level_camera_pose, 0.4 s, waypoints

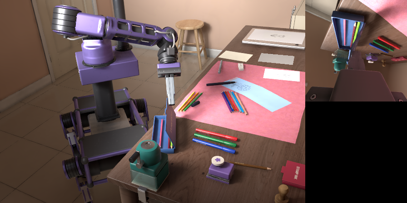R 29 539 934, 1 68 -73, 100 0 2, 0. Camera 634, -3 50 87, 100 7 0
R507635484501568427600500502000

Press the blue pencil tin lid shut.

R498641475495568427600500493000
